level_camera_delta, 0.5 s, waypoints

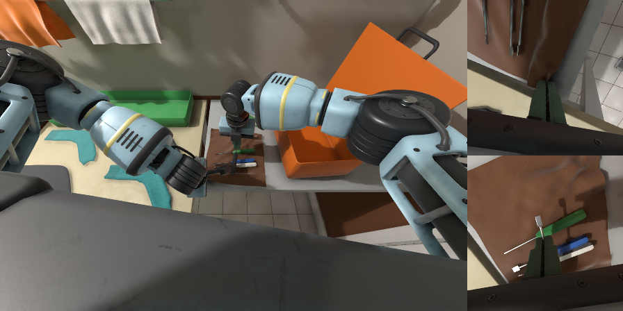R 13 472 349, 1 100 -1, 99 -1 -14, 2. L -106 509 227, -1 93 36, 2 36 -93, 2. Base. Head 9 57. Camera 1307, 0 84 54, 100 0 0

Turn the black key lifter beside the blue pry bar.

R503501500501541500498 L500500500499500500498 B500500500 E500500
